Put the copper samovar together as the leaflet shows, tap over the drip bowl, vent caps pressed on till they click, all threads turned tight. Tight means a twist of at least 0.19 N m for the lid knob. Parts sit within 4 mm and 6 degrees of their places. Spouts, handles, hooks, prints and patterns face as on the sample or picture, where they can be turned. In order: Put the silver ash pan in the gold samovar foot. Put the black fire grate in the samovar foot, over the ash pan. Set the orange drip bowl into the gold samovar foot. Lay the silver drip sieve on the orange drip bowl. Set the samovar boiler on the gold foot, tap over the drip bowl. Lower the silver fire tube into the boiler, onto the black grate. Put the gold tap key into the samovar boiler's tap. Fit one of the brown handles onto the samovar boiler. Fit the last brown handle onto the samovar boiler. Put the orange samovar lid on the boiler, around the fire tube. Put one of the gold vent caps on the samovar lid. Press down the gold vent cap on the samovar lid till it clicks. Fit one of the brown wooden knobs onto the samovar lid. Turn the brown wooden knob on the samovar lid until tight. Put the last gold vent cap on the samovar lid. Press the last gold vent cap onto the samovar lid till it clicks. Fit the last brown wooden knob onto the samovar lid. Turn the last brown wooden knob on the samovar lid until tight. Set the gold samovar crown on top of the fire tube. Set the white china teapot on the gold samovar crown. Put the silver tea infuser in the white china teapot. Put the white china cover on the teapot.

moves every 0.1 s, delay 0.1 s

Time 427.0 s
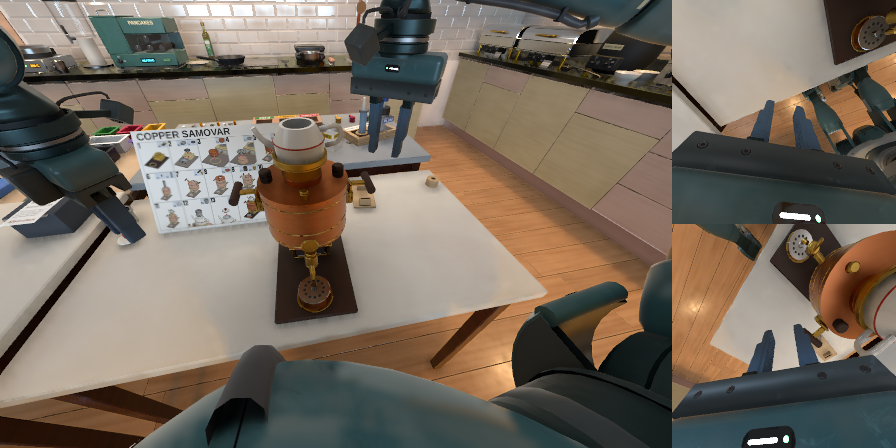C543 R520543334500600500411500545028e589503307 L426562305500600500589500454027e379522246 E483543

B512535438
R500500500 B513536435
B513537433
B513538433
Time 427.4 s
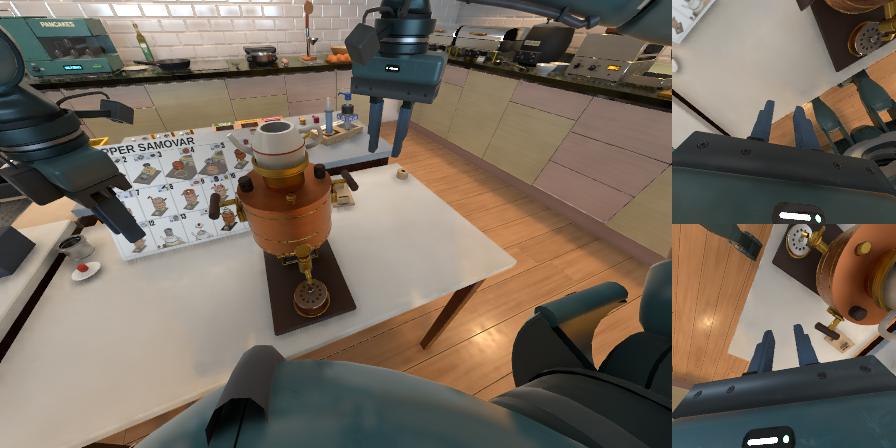C543 R521543334500600500411499545028e589503308 L426562305500600500589500454027e379522246 E483543

B513538434
B513536436
B513534439
B512532442
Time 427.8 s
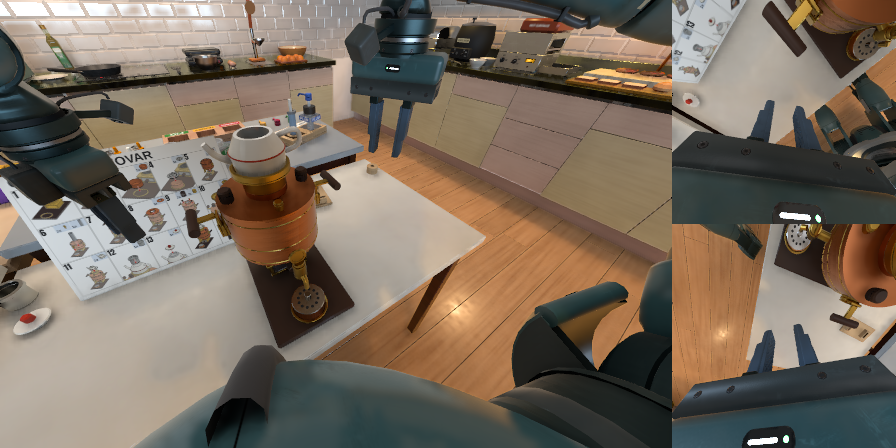C543 R521543334500600500411500545028e589503307 L426562305500600500589500454027e379522246 E483543

B510530446
B509527452
B508524458
B506519465
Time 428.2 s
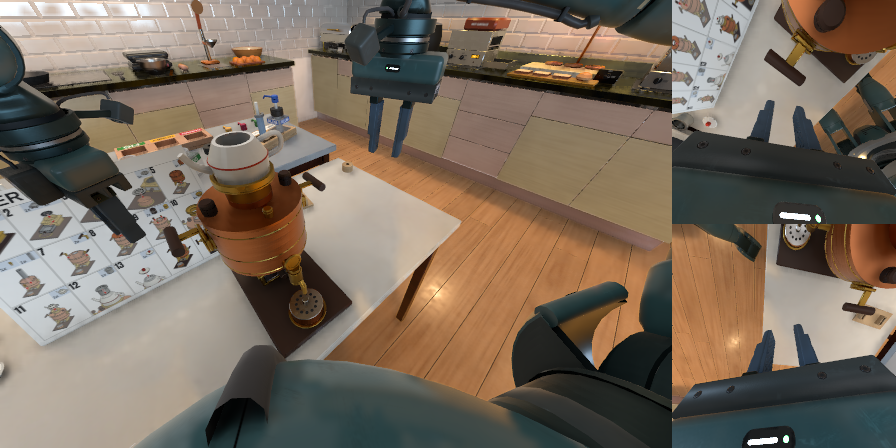C543 R521543334500600500411500545028e589503307 L426562305500600500589500454027e379522247 E483543

B504515473
B503511481
B502506489
hold
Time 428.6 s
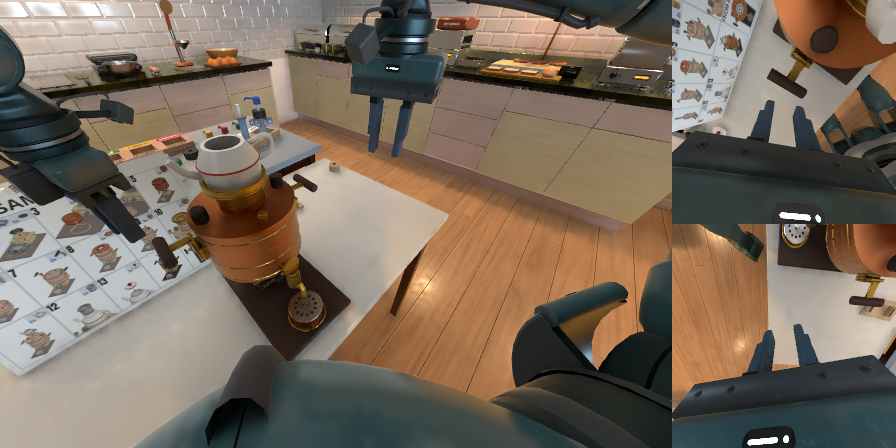C543 R521543334500600500411500545028e589503306 L426562305500600500589500454027e378522249 E483543

hold
hold
hold
hold
hold
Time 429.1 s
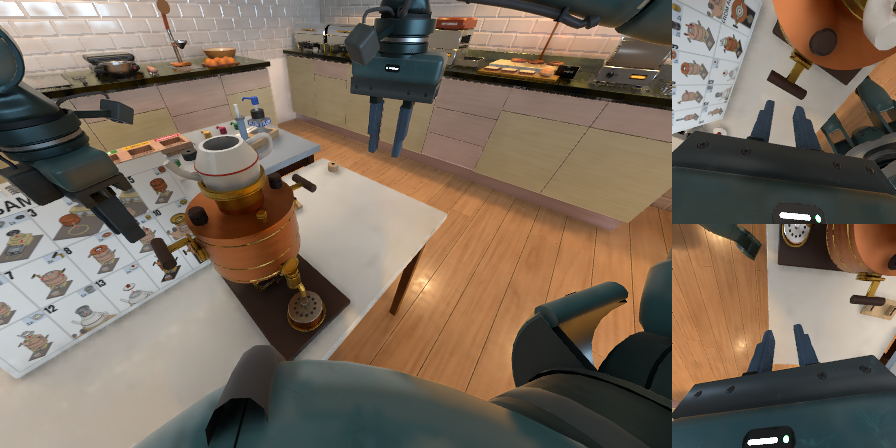C543 R521543334500600500411500545028e589503306 L426562305500600500589500454027e378522249 E483543

E505500
E525500
E557500
E592500
E618500
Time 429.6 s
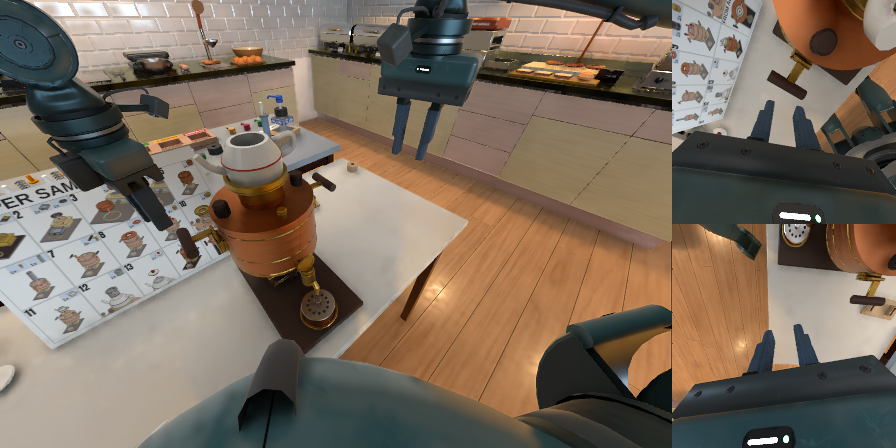C543 R535543331500600500417500556028e599503293 L437562314500600500582500442027e382522265 E491543

E628500
E620499
E595499
E559500
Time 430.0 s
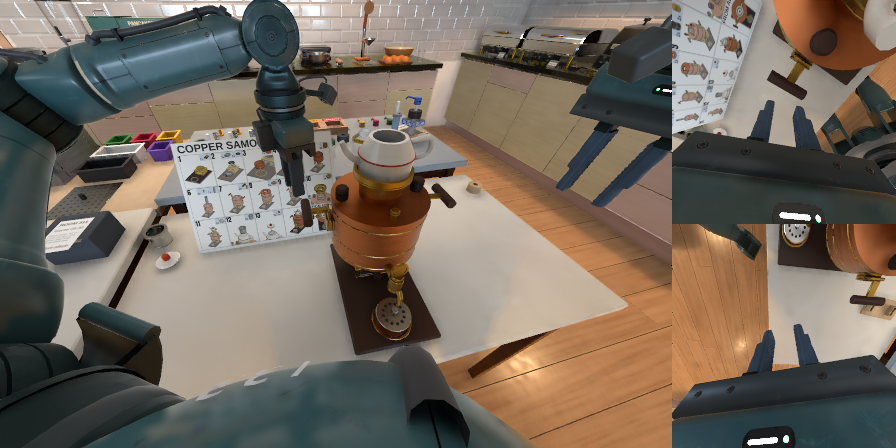C543 R582543300500600500456500590028e619503236 L489562335500600500542500409027e417522319 E521543

hold
hold
hold
hold
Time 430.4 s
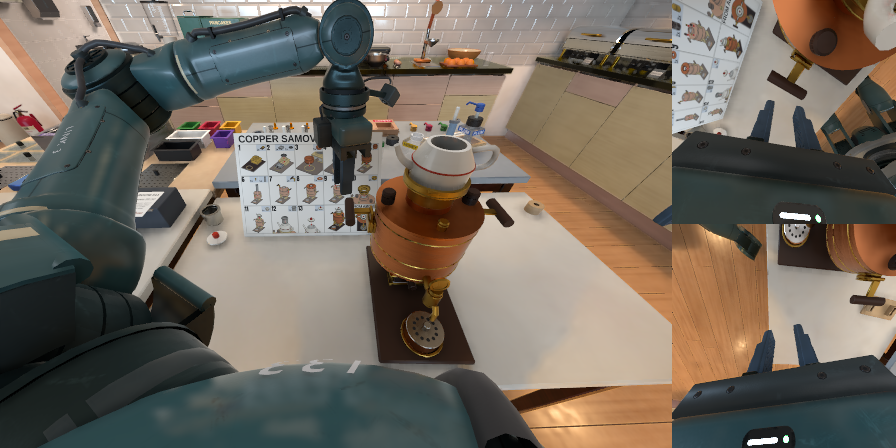C543 R592543288500600500470500595028e619503218 L505562335500600500529500404027e431522330 E529543

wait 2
L492498500
L482496500
L469499500
L459505501
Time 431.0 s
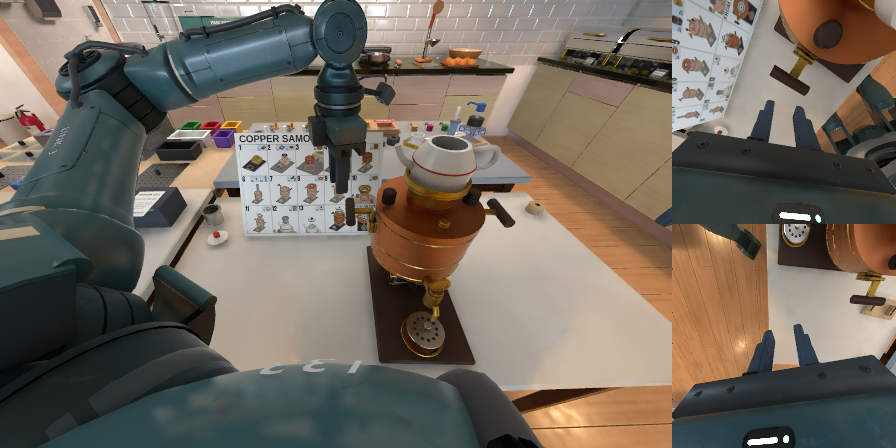C543 R592543288500600500470500595028e619503218 L501561335500600500529500404027e428522329 E529543

L452510502500501500500
L449513503500501500480
L448515505500501501500
L447517507500501501500
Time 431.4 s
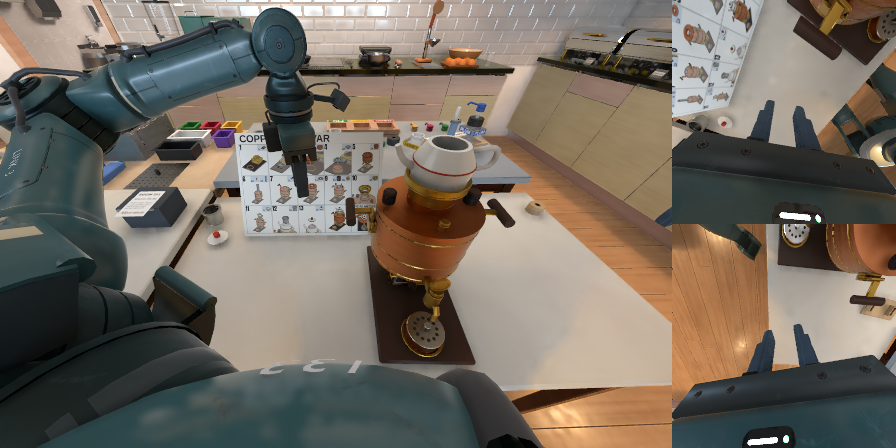C543 R592543288500600500470500595028e619503218 L479565336500600500528500404023e406531319 E529543

L448518509
L450518511500501500500
L452518514
L452519517500501501500
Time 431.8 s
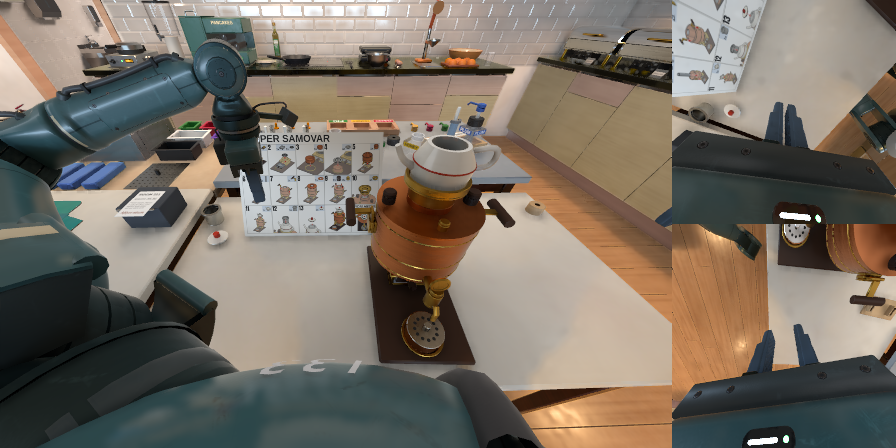C543 R592543288500600500470500595028e619503218 L460572340500600500526500404005e394537309 E529543

L453521520500501501500
L455521523
L457521526500501500500
L459521528
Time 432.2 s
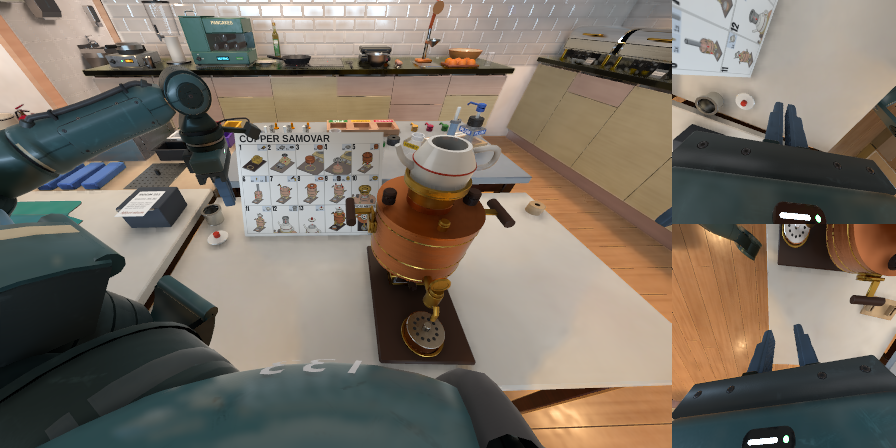C543 R592543288500600500470500595028e619503218 L438582350500600499525499403005e386541296 E529543

L461522531
L462522533501501501500
L464522534
L466522536501501500500
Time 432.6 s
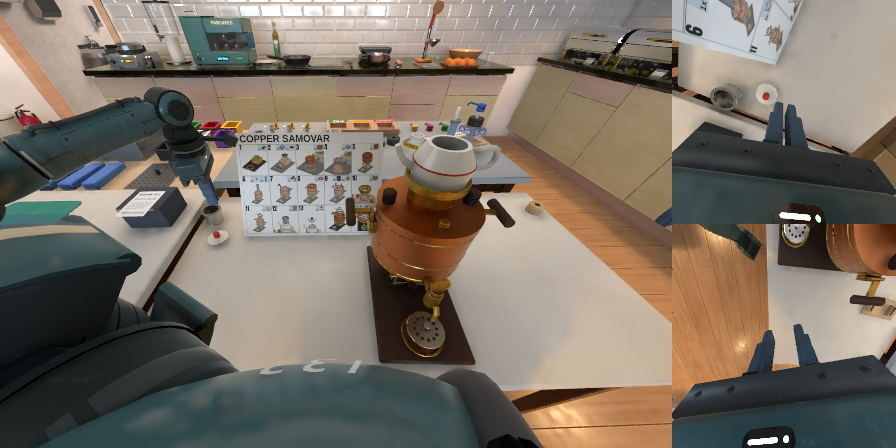C543 R592543288500600500470500595028e619503218 L421591363500600499524499403005e386541297 E529543

L468523537500501500500
L470524538
Re500500500 L473525536501501500500e518498525
L476524532
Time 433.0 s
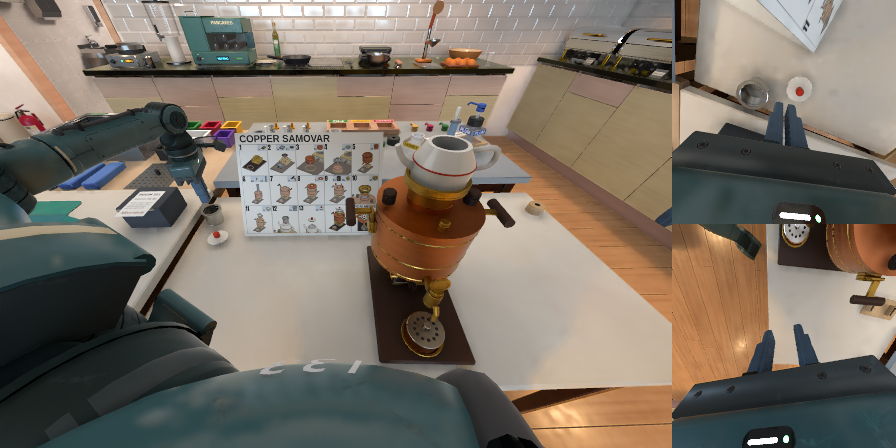C543 R592543288500600500470500595028e619503218 L409600376500600498523498403005e390542304 E529543

L483519525
L491516515501501501500
L497509508
hold
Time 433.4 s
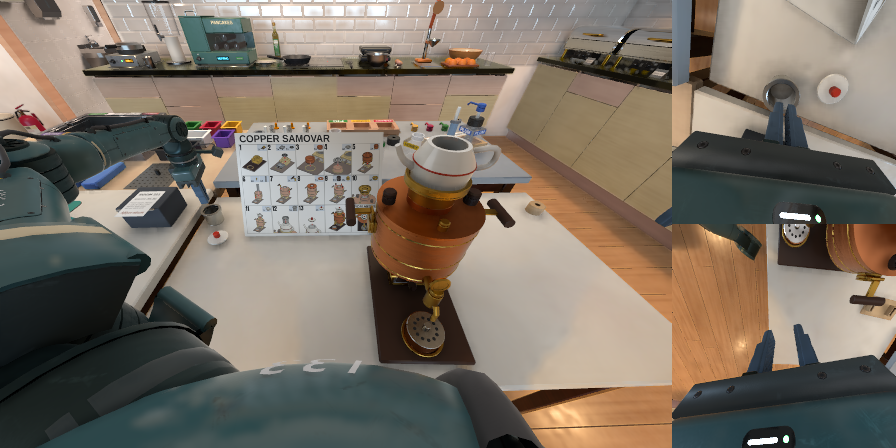C543 R592543288500600500470500595028e619503218 L400609386500600499522499402005e397542312 E529543

hold
hold
hold
hold
L502505500
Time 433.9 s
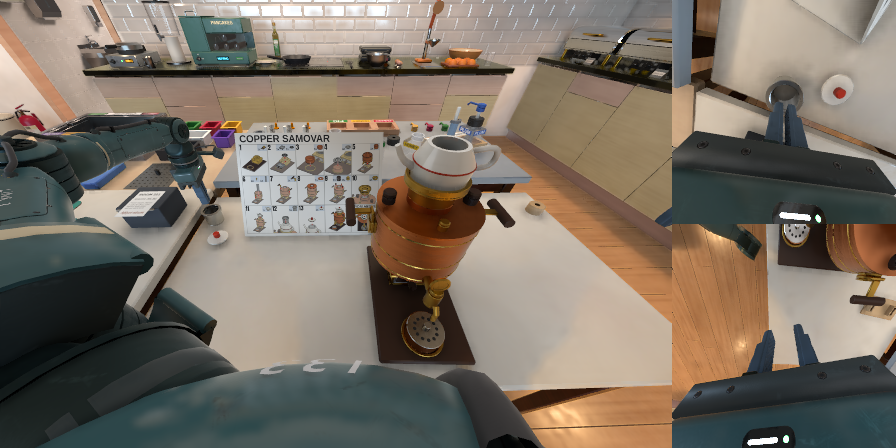C543 R592543288500600500470500595028e619503218 L400610387500600500521500402005e398542313 E529543

L502511500
L502518500
L500521500
L500520500
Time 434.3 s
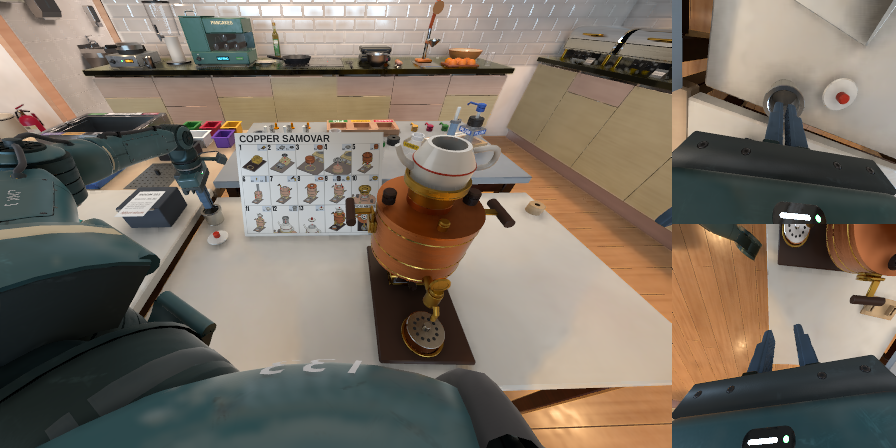C543 R592543288500600500470500595028e619503218 L401616387500600500521500402005e399543314 E529543

L500517500
L500512500
L500508500500500500520
hold
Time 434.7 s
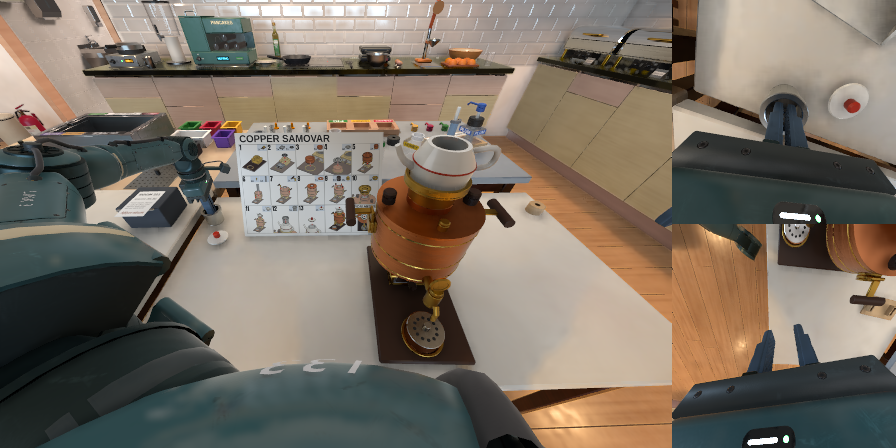C543 R592543288500600500470500595028e619503218 L401622387500600500521500402006e400545315 E529543

L500501500
hold
hold
hold
L501490500
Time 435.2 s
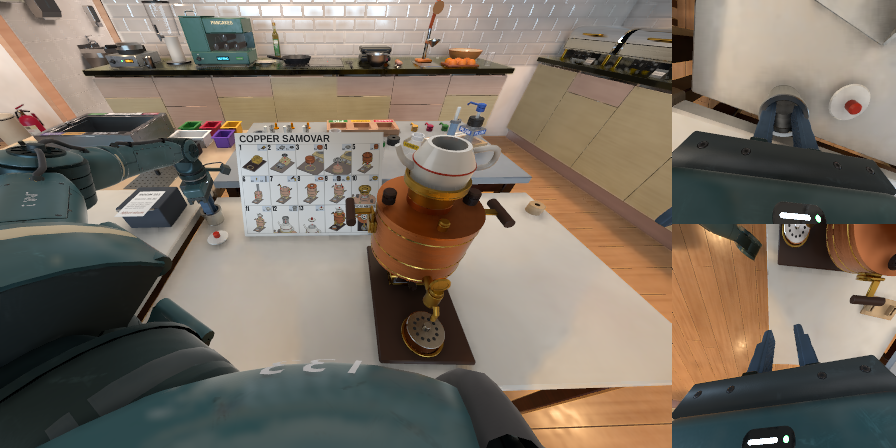C543 R592543288500600500470500595028e619503218 L401622387500600500521500402023e400545315 E529543

L501479500
L503467498500499500500
L507459494
L517457487500499500500
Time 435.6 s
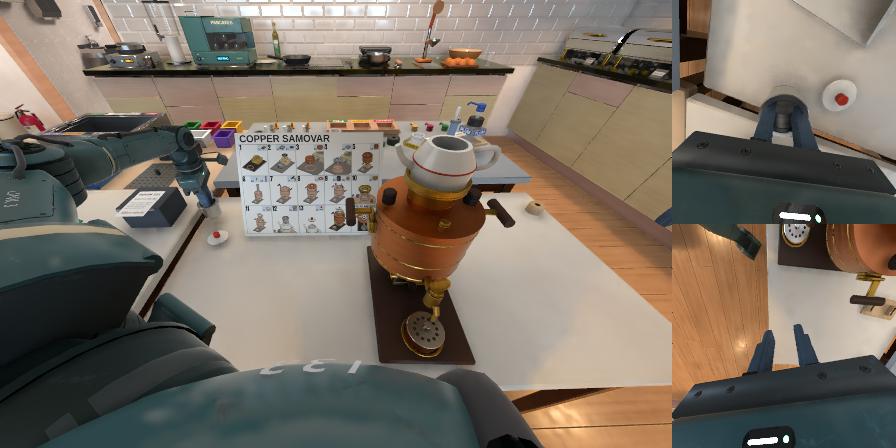C543 R592543288500600500470500595028e619503218 L402612386500600500522500402023e398543313 E529543

L526460479500498500500
L532462475500497500500
L534463474
L535464474499498499500
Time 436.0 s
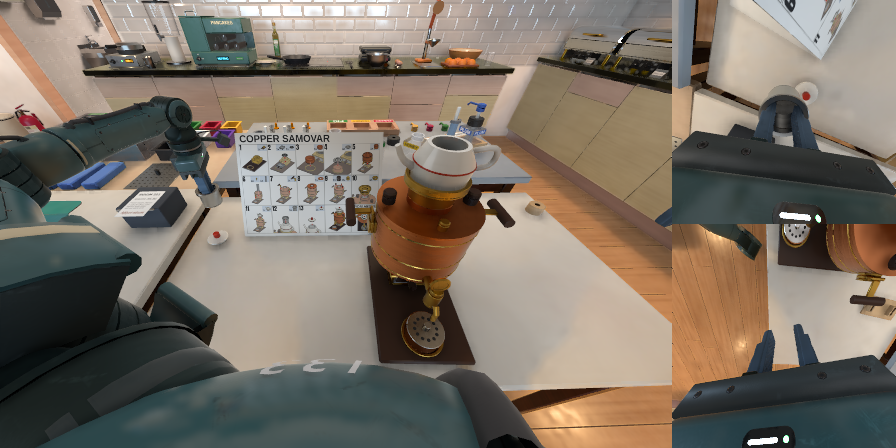C543 R592543288500600500470500595028e619503218 L415593376499600501525501403023e391541304 E529543

L536465474499498499500
L536465474499498500500
L537466474499498500500
L538466475499497499500
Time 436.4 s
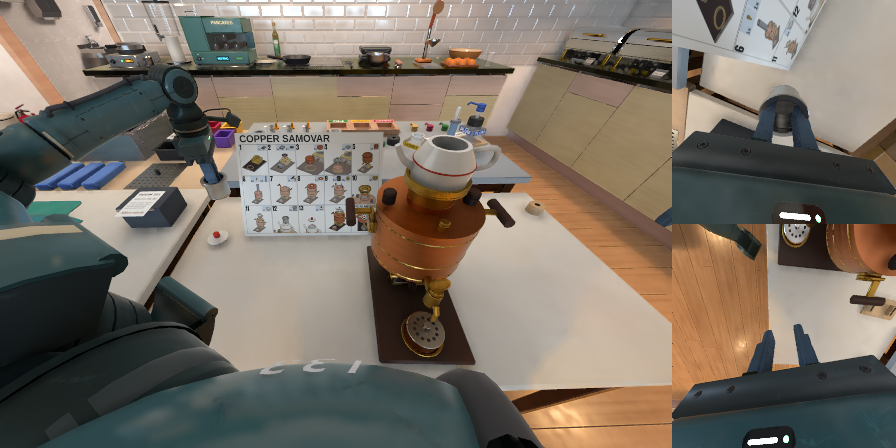C543 R592543288500600500470500595028e619503219 L430578365499600500528501404023e390540303 E529543

L539466476
L540467476499498500500e511489512
L541467477499498500500e513484514
L541467478499498500500e516483517
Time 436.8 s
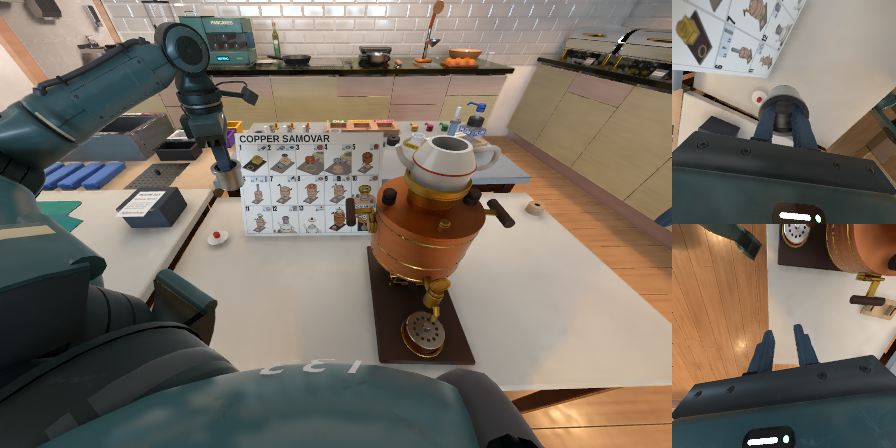C543 R592543288500600500470500595028e619503218 L446563355499600500531501405023e394535308 E529543

L541468479499498499500
L543469481499498499500
L543468483499497500500
L544468483e530474519
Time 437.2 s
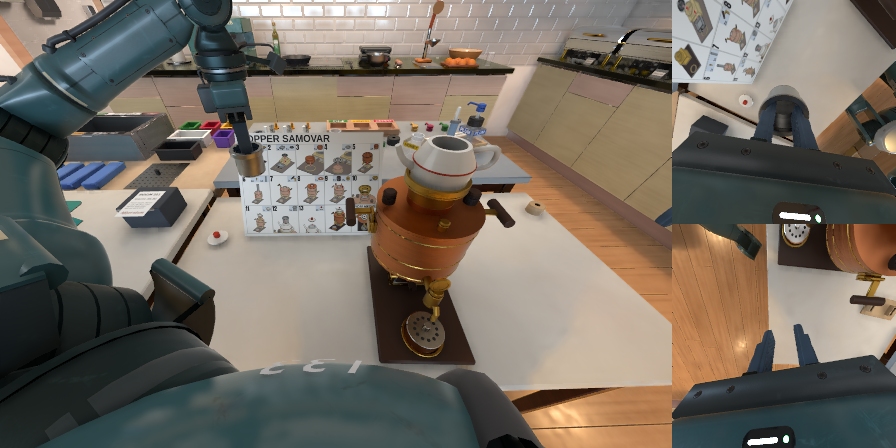C543 R592543288500600500470500595028e619503218 L462551348499600500534500406023e401530314 E529543

L545469484500498500500e531470515
L546470486500498499500e532464510
L547471488500498499500e534459504
L547472490500498500500e536455498
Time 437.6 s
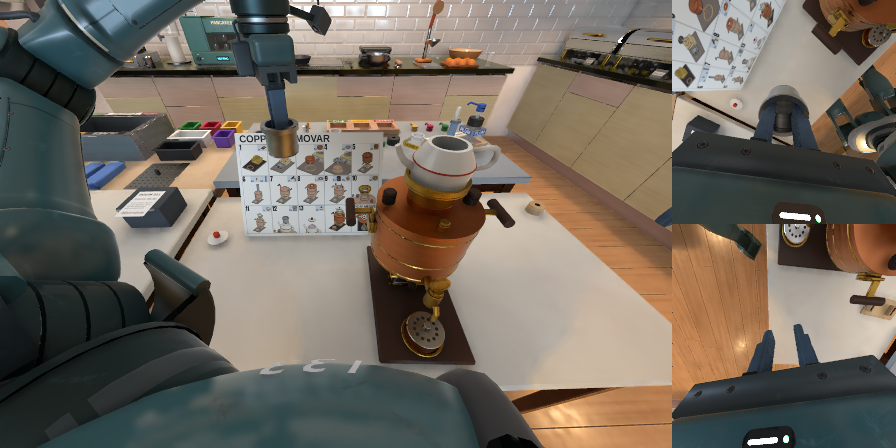C543 R592543288500600500470500595028e619503218 L483537341499600499538500407023e418512321 E529543

L548473491500497500500e539455494
L548474493500497499500e542463495
L549476494500498499500e546473498
L551478495500498500500e550479498
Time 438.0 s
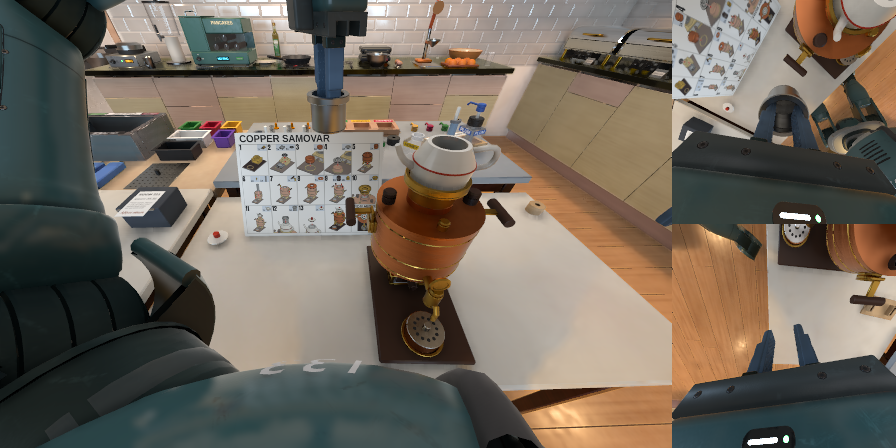C543 R592543288500600500470500595028e619502219 L501527338499600499541500409023e431499320 E529543

L552480496500498500500
L553482497500498499500
L553486498500498499500
L554494499501498500500
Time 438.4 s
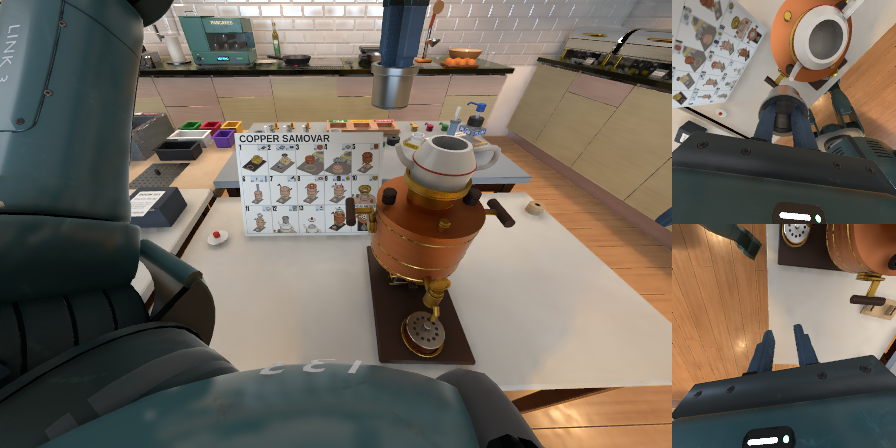C543 R592543288500600500470500595028e619502218 L524519336499600499544499410023e454491318 E529543

L553503500501498500500e555501488
L545518501500497500500e542506492
L533529501
L519531501500498499500
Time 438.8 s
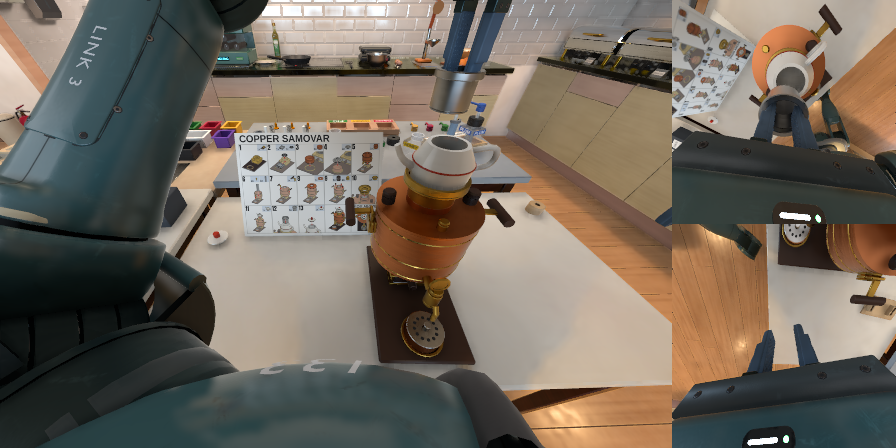C543 R592543288500600500470500595028e619503219 L544523336498600499547500412023e476492314 E529543

L508524501
L501513500
hold
hold
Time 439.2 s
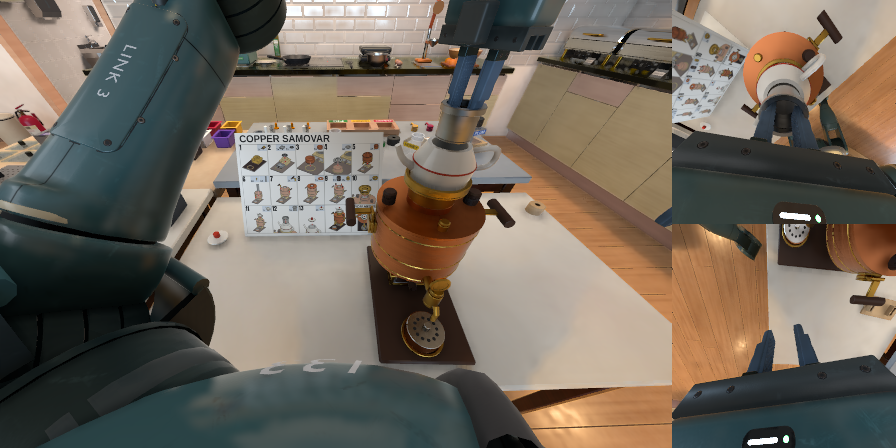C543 R592543288500600500470500595028e619503218 L548531336499600499548499412023e478496317 E529543

L500499500
hold
L500501500501500500500
L499503499
L499505500
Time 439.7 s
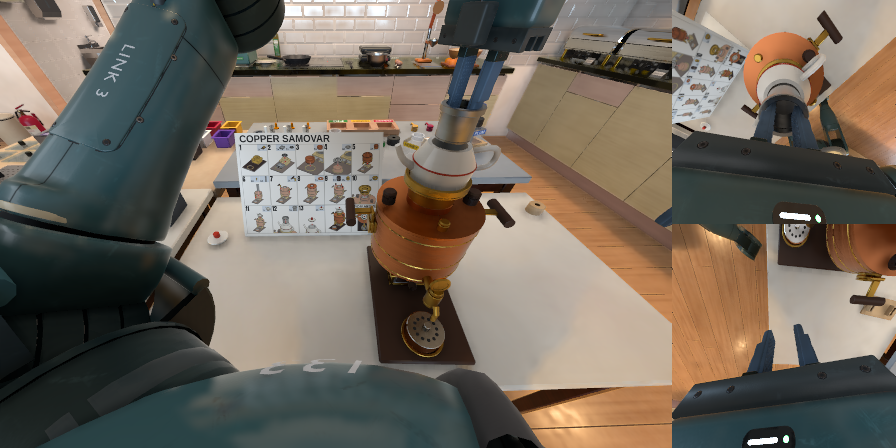C543 R592543288500600500470500595028e619503218 L548532336499600500548500412023e478496317 E529543

L500507500500500499500
L500511500
L500514500
L500517500
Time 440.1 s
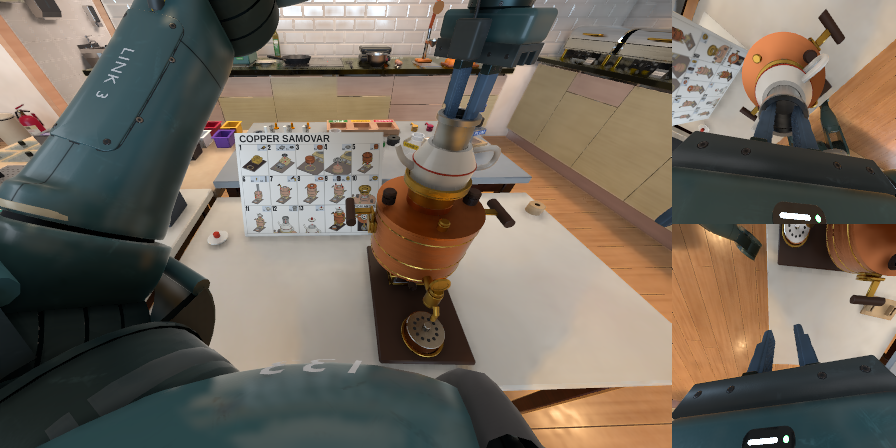C543 R592543288500600500470500595028e619503218 L548536336500600500548500412023e476497319 E529543

L500517500
L500514500e497502502
L500510500
L500506500
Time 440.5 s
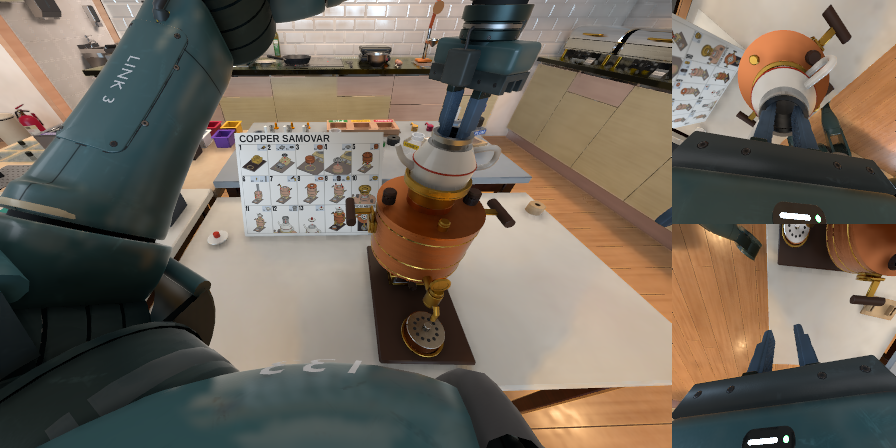C543 R592543288500600500470500595028e619502218 L548542335500600500548500412023e475499320 E529543

L500504500
hold
L500501500
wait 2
L500500500500500500490
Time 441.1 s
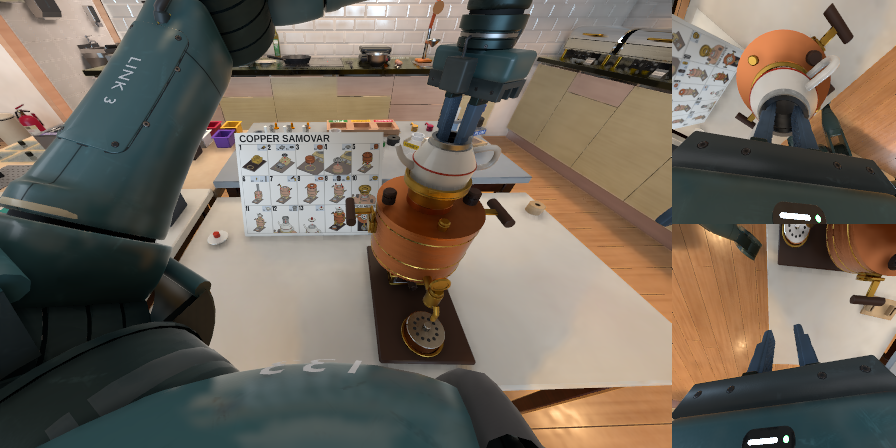C543 R592543288500600500470500595028e619502218 L548543336500600500548500412023e474499321 E529543

L500500500500500500490
L500500500500500500490
L500500500500500500497
L500497500
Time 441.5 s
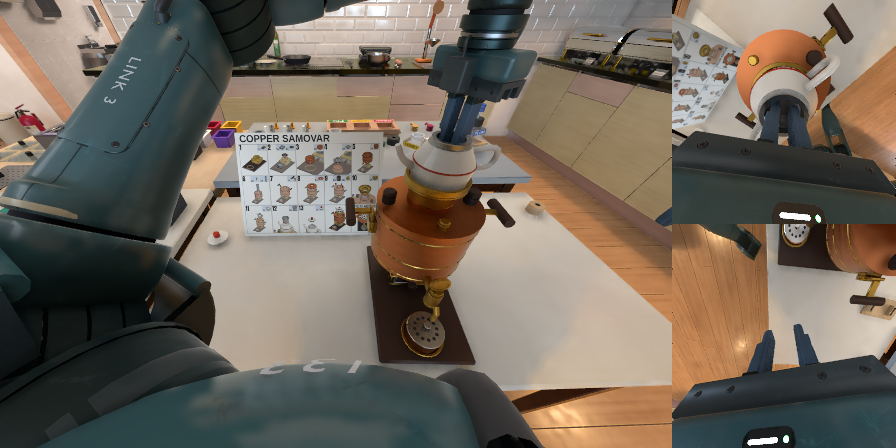C543 R592543288500600500470500595028e619502218 L548543336500600500548500412013e474499320 E529543

L500492501
L501486500
L501480500
L492476502501499499500
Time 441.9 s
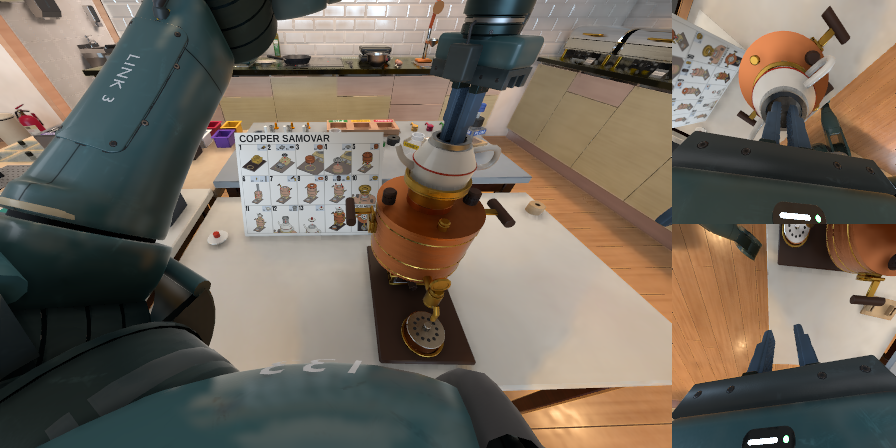C543 R592543288500600500470500595028e619502218 L548539336500600500548500412010e475498320 E529543

L477473505501498498500
L461478509501498498500e461489502
L450491511501498498500e448494505
L446505511501498498500e441502507
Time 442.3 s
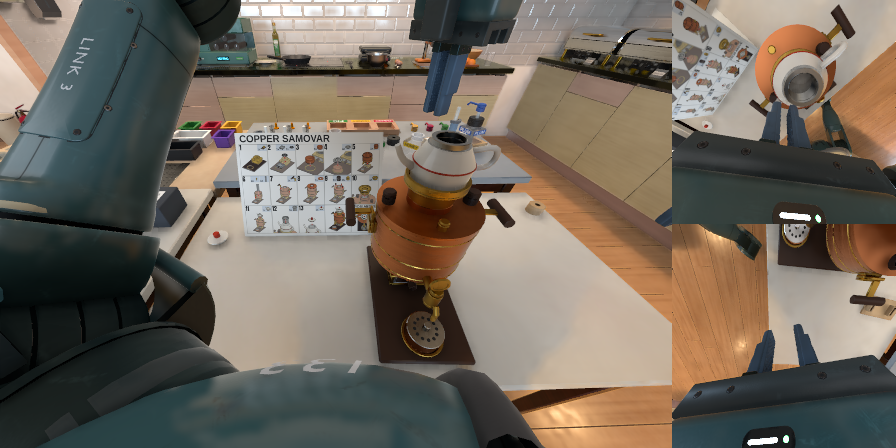C543 R592543288500600500470500595028e619503218 L536530338503600502550500413010e467495319 E529543

L445512512501498498500e441509507
L445515512501497498528e442514504
L447517511502497498500e445517500
L448519511502498498500e447520497
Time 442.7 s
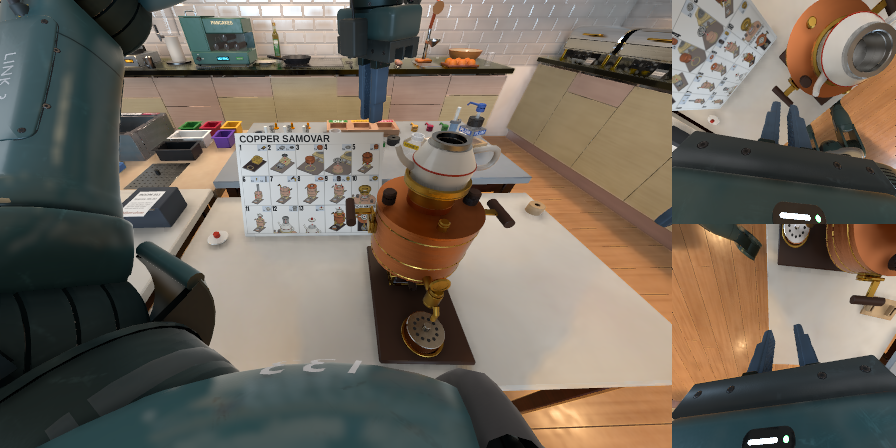C543 R592543288500600500470500595028e619503218 L510536344507600504554500416021e436499322 E529543

L448520511501498498500e449523495
L448522512501498498500e452525492
L448523512501498498500
L449523511502497498500
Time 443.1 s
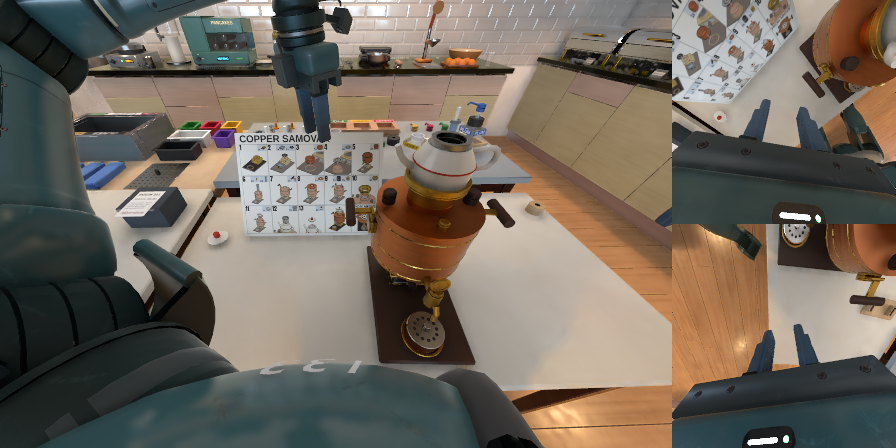C543 R592543288500600500470500595028e619502218 L491544348510599506556500417038e420507320 E529543

L449525511502497498500
L450526511501498498500
L451526511501498499500
L451526510502498499500
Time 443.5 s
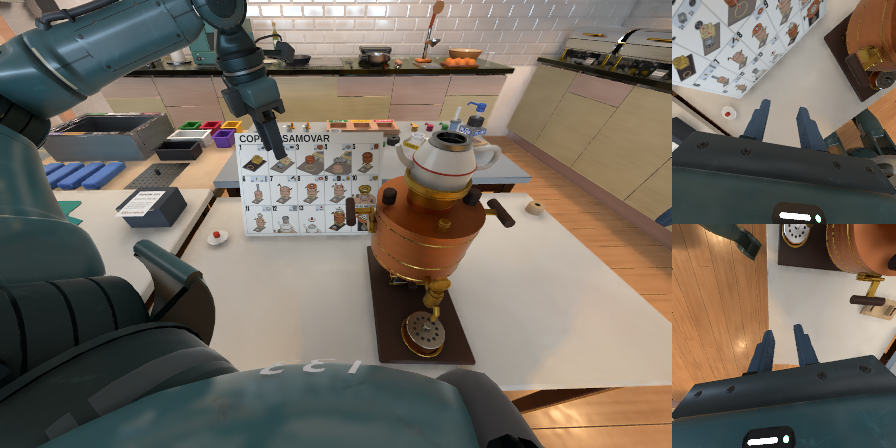C543 R592543288500600500470500595028e619503218 L467556354513599509559500419038e398526311 E529543

L451528510502497498500
L451529511502497498500
L453530511502498498500
L453531510502498498500
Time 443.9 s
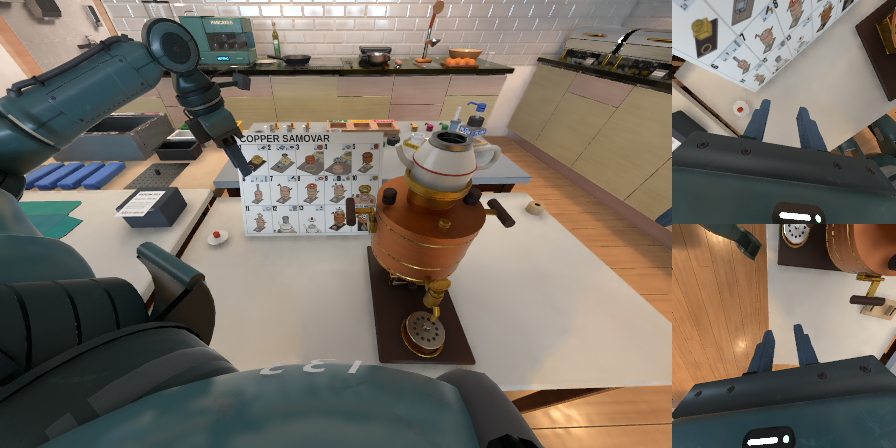C543 R592543288500600500470500595028e619503218 L446568358517598513562500421038e388540300 E529543

L454532510501497499500e488527476
L455534510502497499500e490525477
L457536510502498498500e492525477
L458539509502498498500
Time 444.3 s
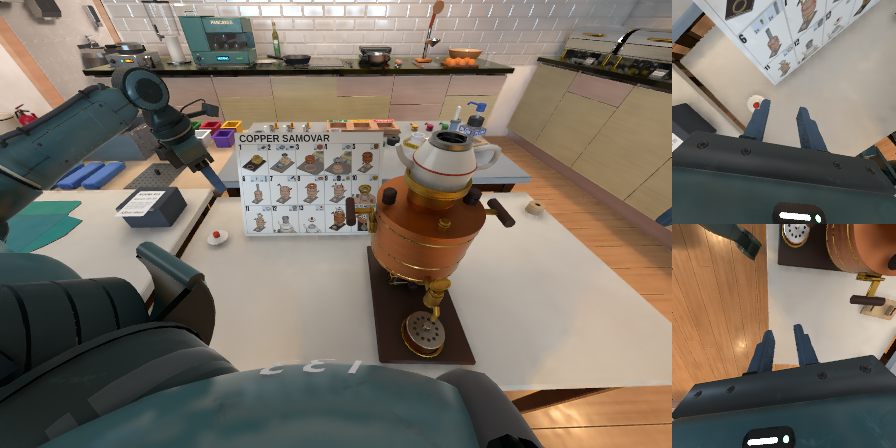C543 R592543288500600500470500595028e619502218 L429580362518597515564500423038e384549292 E529543

L462540509502497498500
L469545507502497499500
L480547505502498499500e498510488
L490543503501499499500e499508492
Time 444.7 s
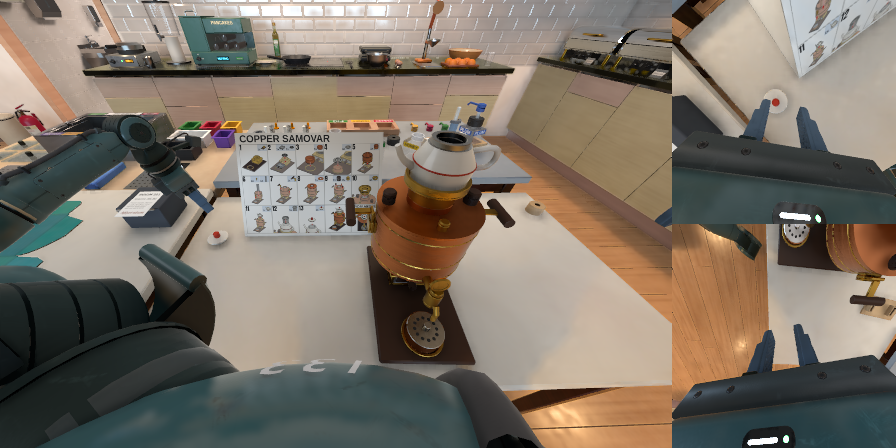C543 R592543288500600500470500595028e619503218 L414599365521596519567500426038e382556284 E529543

L496532501e500505497
L499520500
hold
hold
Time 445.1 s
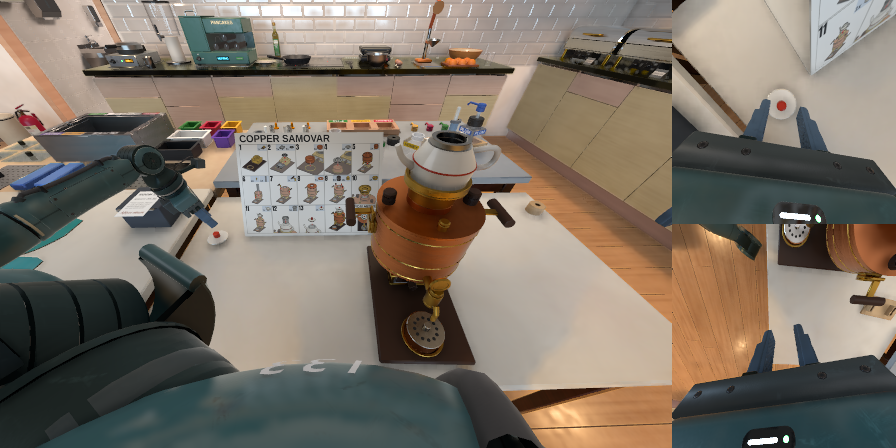C543 R592543288500600500470500595028e619503218 L412611366521596519567500426038e382558282 E529543

hold
L500500500
L500501500
L500505500
L499510500e499496500
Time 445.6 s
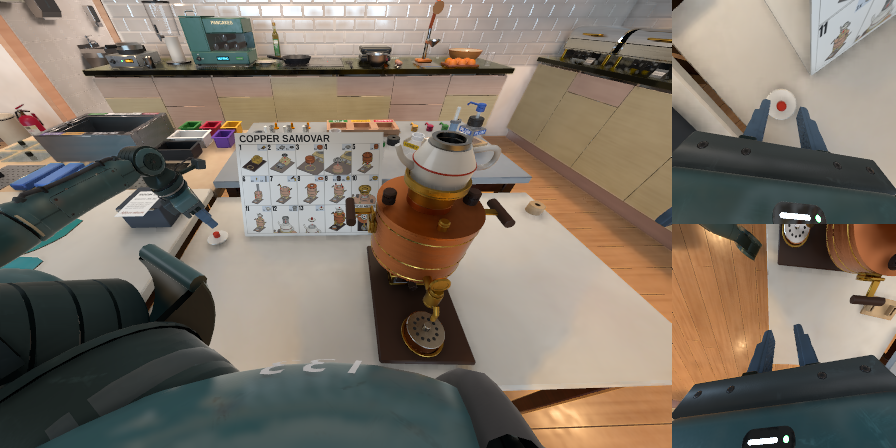C543 R592543288500600500470500595028e619503218 L412611366521596519567500426038e382558282 E529543

L499517500e499492502
L500522500e499491502
L500521500e499489503
L500517500e499488503
